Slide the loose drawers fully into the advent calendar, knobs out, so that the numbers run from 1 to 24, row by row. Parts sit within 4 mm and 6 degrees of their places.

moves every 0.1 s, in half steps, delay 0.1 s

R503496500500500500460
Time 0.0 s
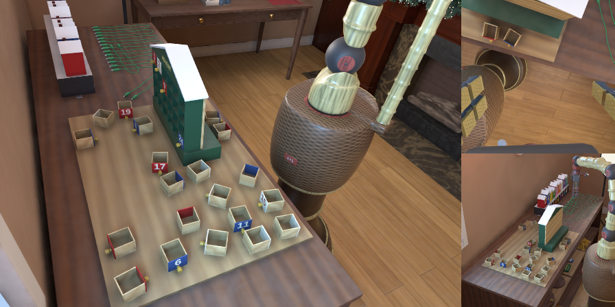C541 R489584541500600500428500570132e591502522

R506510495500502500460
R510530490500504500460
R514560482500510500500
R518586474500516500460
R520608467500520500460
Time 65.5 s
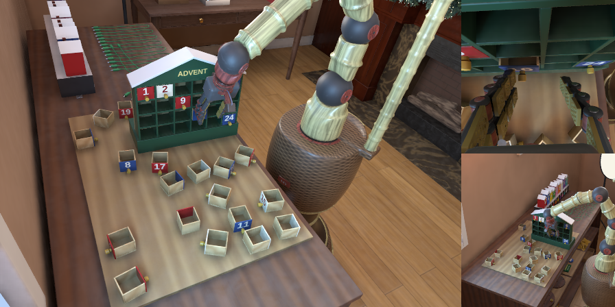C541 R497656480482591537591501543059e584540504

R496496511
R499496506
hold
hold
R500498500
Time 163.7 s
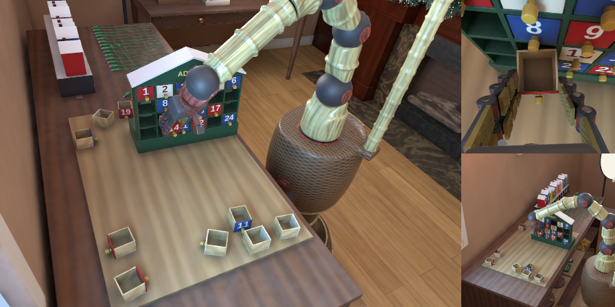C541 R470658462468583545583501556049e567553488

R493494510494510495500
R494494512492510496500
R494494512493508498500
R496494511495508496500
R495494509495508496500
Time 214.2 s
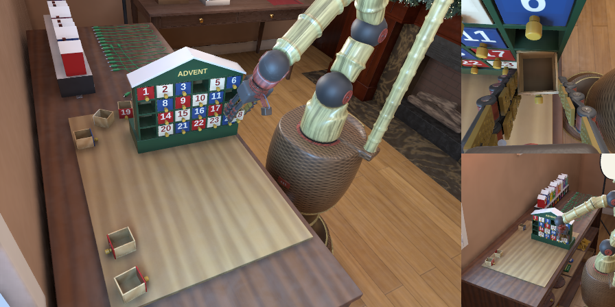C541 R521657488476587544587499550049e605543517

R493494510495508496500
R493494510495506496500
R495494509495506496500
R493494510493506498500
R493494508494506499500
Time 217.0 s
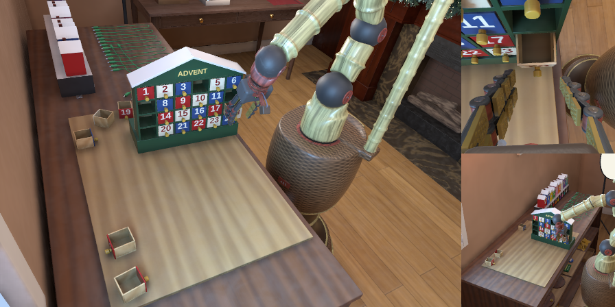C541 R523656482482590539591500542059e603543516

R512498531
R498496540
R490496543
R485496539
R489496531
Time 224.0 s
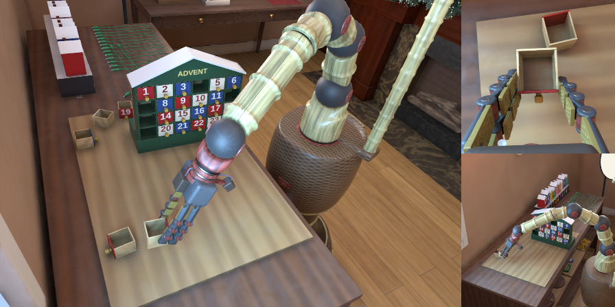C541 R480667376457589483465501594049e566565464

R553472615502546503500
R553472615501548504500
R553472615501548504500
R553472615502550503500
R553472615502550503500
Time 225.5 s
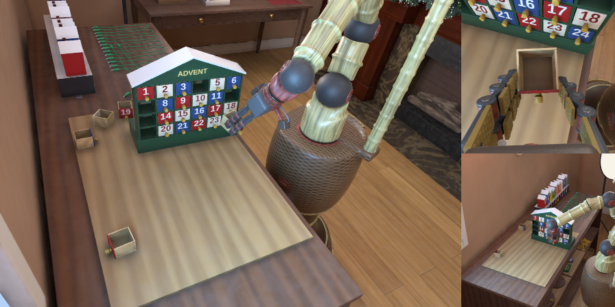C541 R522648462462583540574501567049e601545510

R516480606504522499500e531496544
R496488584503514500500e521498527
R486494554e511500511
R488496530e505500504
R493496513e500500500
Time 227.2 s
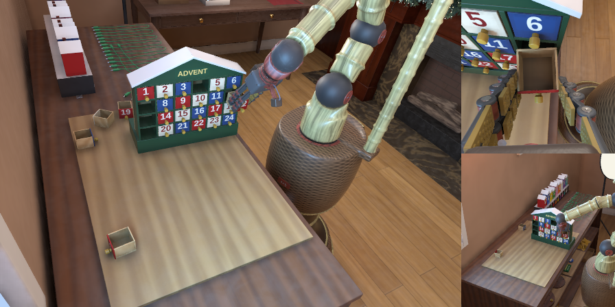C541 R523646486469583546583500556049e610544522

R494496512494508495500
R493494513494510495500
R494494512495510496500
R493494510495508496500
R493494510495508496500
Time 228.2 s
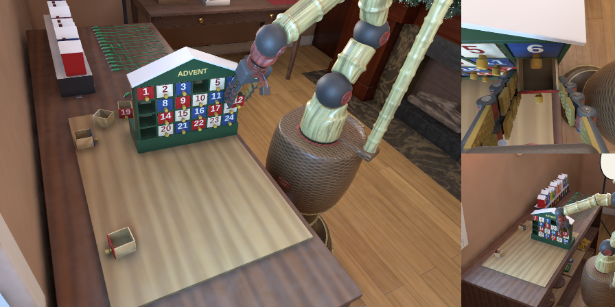C541 R519644490480589540589499545049e610543521

R493494510495506496500
hold
hold
hold
hold
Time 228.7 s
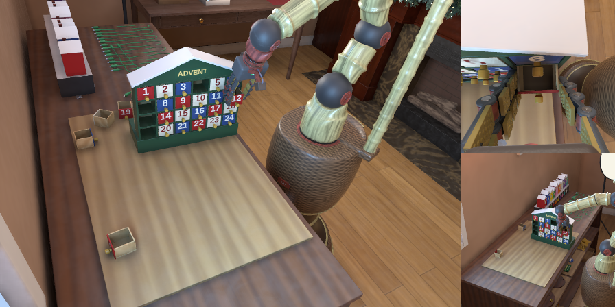C541 R518644491483591538591499542049e609543520

hold
R502498503
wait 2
R501498502
R501498502500502500500
hold
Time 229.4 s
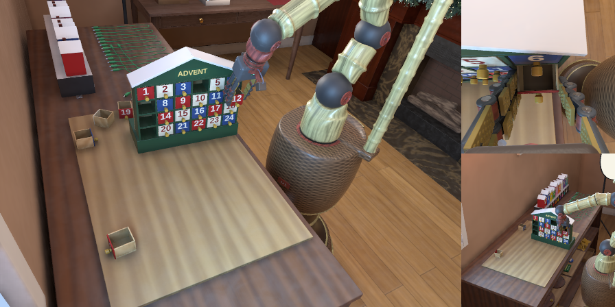C541 R518644491483591538591499542049e609543521

R502498503500500500510
hold
hold
hold
hold
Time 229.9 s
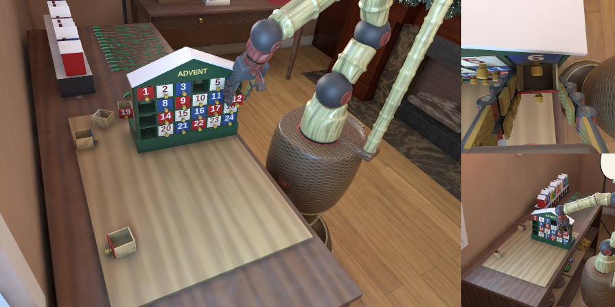C541 R518644491483591538591499542049e609543521

hold
hold
hold
hold
hold
R504498492
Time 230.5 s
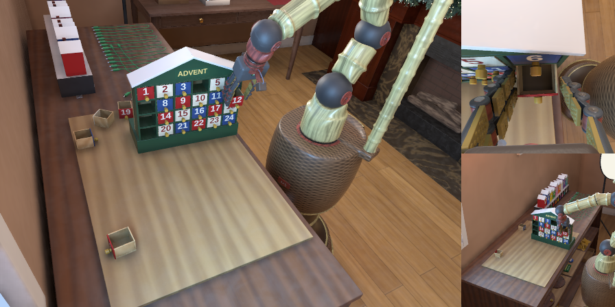C541 R518644492483591539591499542059e609543521

R512498476
R519498463
R523498455
R524498466
R525496486
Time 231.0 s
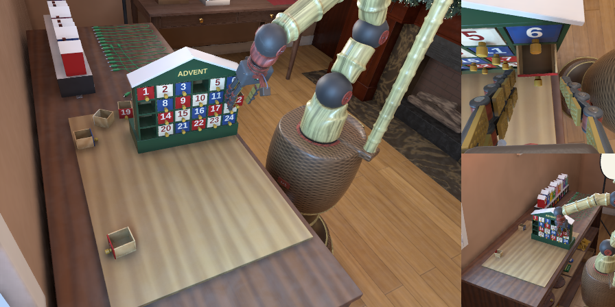C541 R521644485483590539591499542059e608543520

R522496509
R518496524
R507496535
R494496542
R487498543
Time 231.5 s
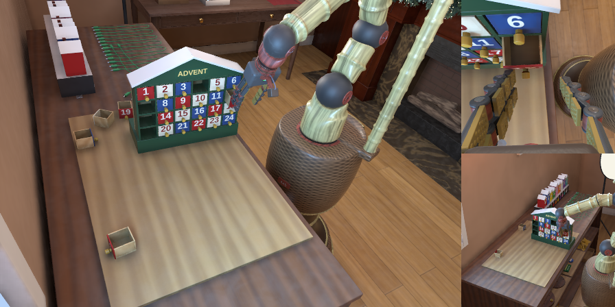C541 R526644486483591539591499542059e611543523

R485498537
R488496527
R492496519
R497496512
hold
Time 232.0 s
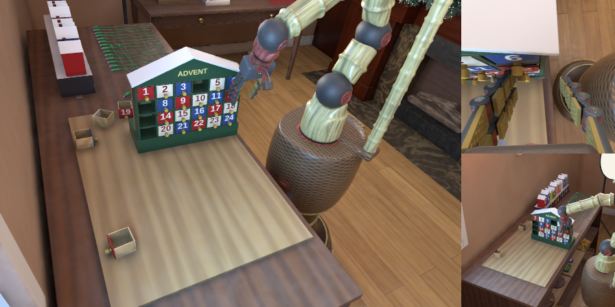C541 R523644494483591538591499542059e613543524

hold
hold
R498498504498500501500
R500498500498500501505
R509498483
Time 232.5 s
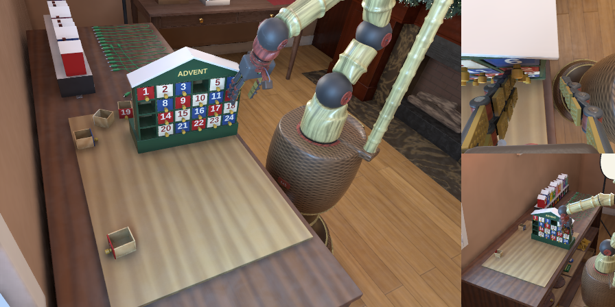C541 R523644494483591538591500542059e614543524

R516500458
R503506425495500496500
R480512399488498494500
R454520387481498492500
R435524389477498490500
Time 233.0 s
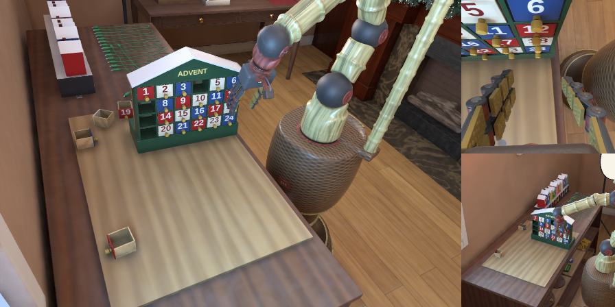C541 R522646477485593534590499543064e607543519

R426524393473496488500
R424522394470496488500
R427522395469496486500
R424524394468496484500
R423524393466494486500
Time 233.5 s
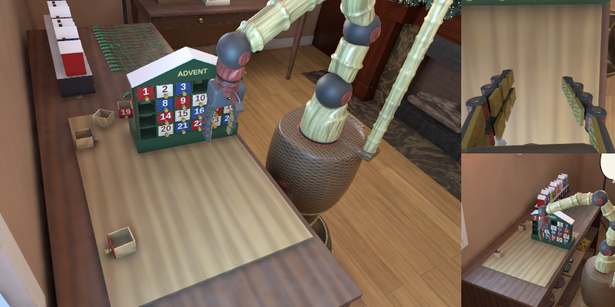C541 R504652449496599512589498546064e586546502

R423522393466494486500
R424522394466496486500
R424522394465496484500
R423522393465496484500
R424522392468496484500
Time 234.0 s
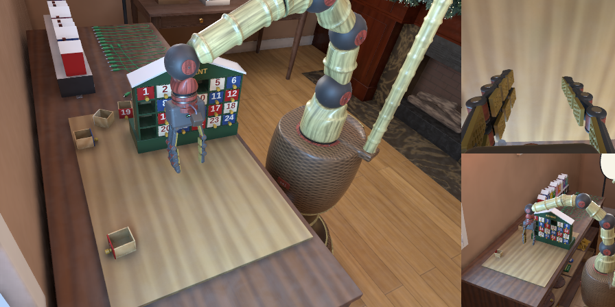C541 R484658421511598485587498550064e562556489

R423522393468496484500
R426522393469496486500
R429520401472498486500
R433518406474498489500
R441516417478498491500
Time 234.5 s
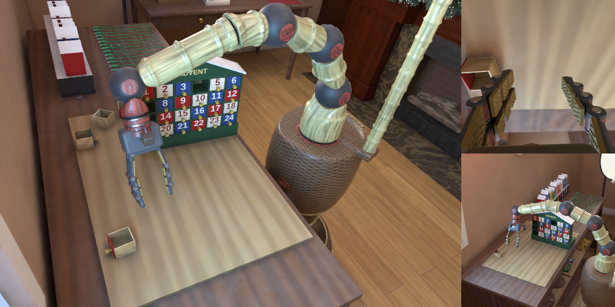C541 R465664394525590464584498553064e537577475

R450514428482498493500
R456510436485500494500
R459508443488500494500
R465508451489500496500
R473508465
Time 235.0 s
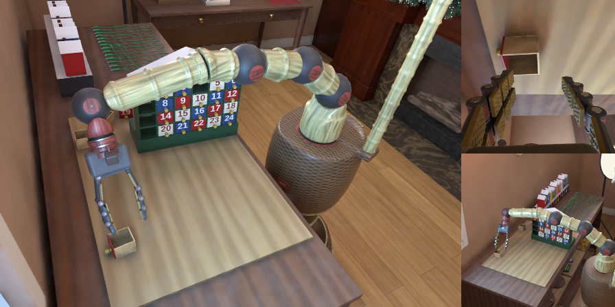C541 R453668376532583454583499555064e521601465

R489502483
R500496497497502500500
Re488538494
hold
hold
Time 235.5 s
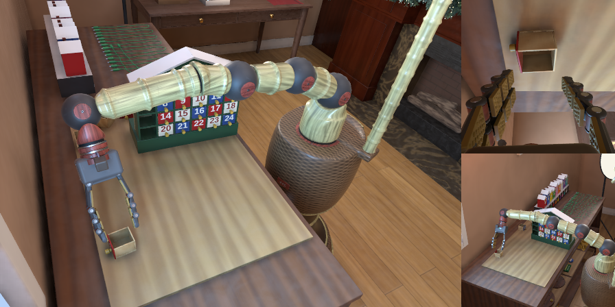C541 R450669373532582452584499555064e517613463

R500510510
R497520515498500501500
R496538518
R501548514
R503546508
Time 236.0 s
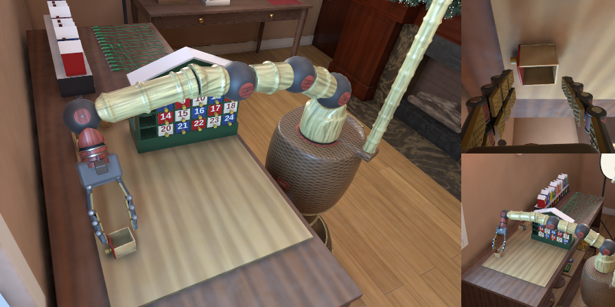C541 R448675375532581452584500555064e516614464

R505532504501500502487
R504516502
R505504504
R505498504
hold
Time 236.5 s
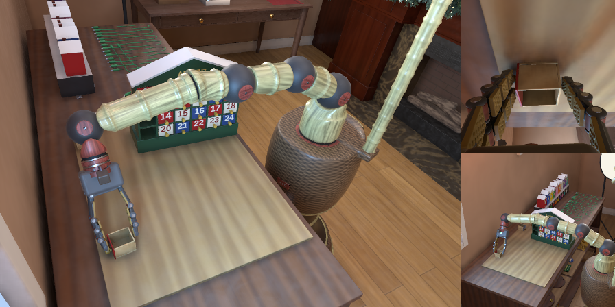C541 R448682375531582452584500555064e516616464

hold
R506494501
R506476501
R506452505500498500500
R513422517498488501496
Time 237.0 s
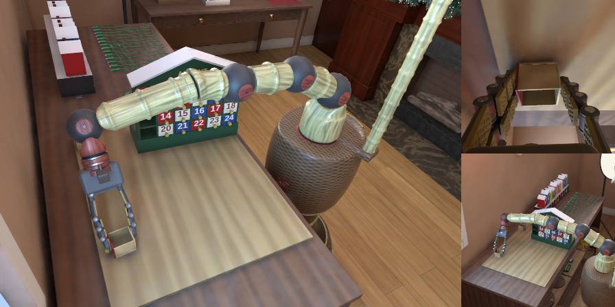C541 R448680375532582452584500555054e516615464

R523412533498476501500
R538432556500468500500
R551466577502464499500
R561486592500460497500
R566490603500454497500
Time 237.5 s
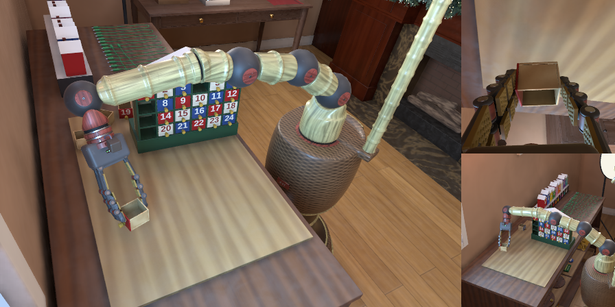C541 R456665387541582460569501573054e518605467

R568496609502448499500
R570498608502446499500
R570496608502446499500
R568496609502448499500
R568502609502450499500
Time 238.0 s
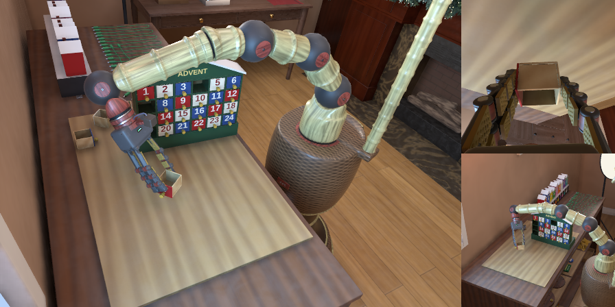C541 R472664414555582481531501595054e525589476

R567514607502452499500
R554538587502458499500
R533564553502466499500
R514574522503478498500
R506560505
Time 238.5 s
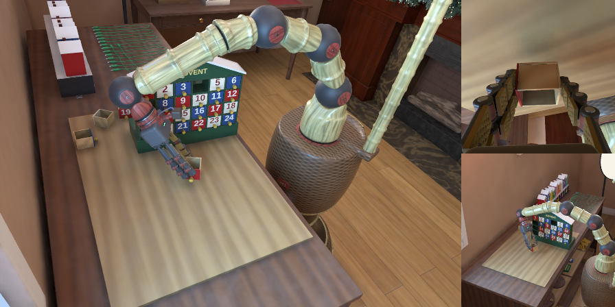C541 R485674434558581501497501600054e532580480

R504534502
R504514502
R505506504500500503510
hold
hold
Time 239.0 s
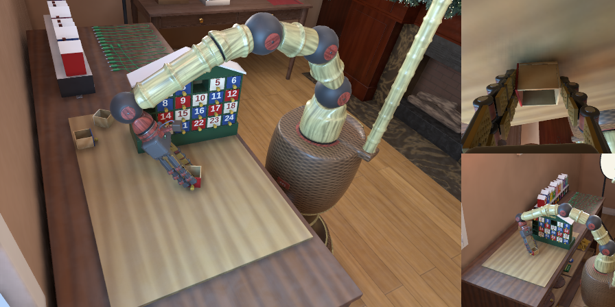C541 R485681435558581503494500600054e530584479

hold
hold
hold
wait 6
R503494500
hold
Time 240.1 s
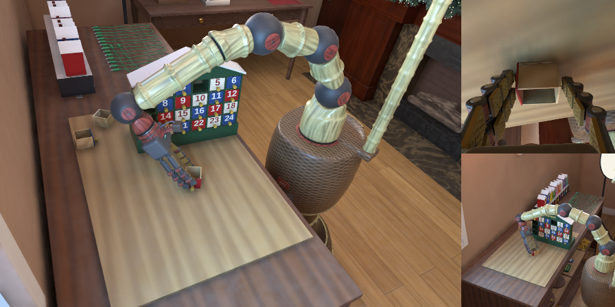C541 R485682435558581503494500600064e530584478

hold
hold
R503476500500500500495
R503454500501502502500
R502440499516516511500
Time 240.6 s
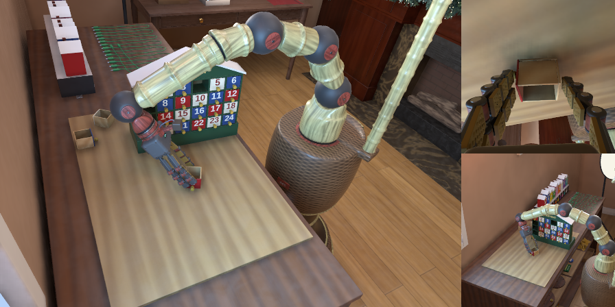C541 R485679435558581503494500600064e531584479

R503444498533532520500
R504458495545546529500
R507470492550554535500
R507480490550558539500
R507484487547560542500
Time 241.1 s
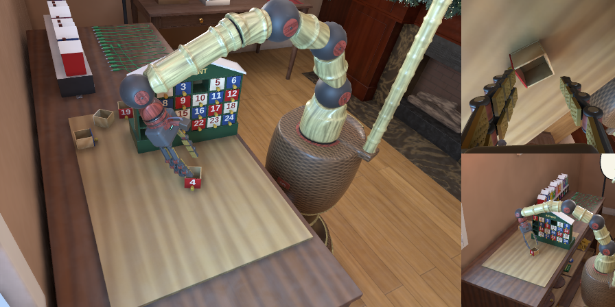C541 R485668433542590514532471590059e539574478

R507490487543562546500
R507492487539562548500
R509492485533562550500
R509496483530562552500
R511500481526560553500
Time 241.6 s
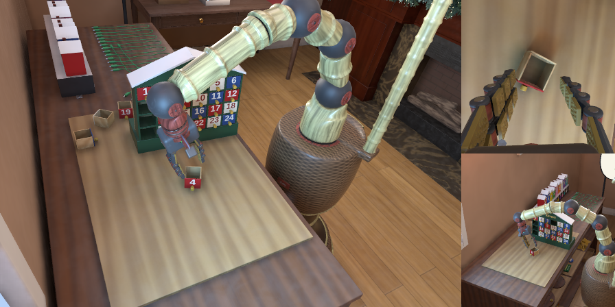C541 R487667429516594530584471546059e551568473

R511504481523556550500
R507508487516544541500
R504514492509530528500
R503508498503514513500
R501502502
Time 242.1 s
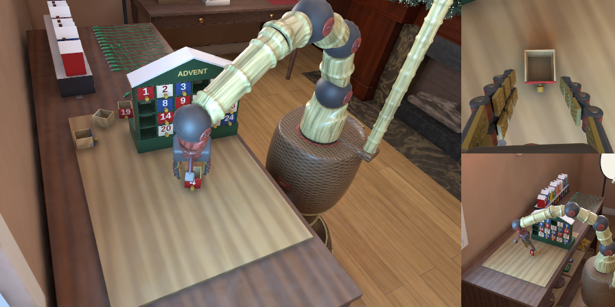C541 R489670425498591542600500507059e557568468

hold
R501498504500500500500
hold
hold
R500496503
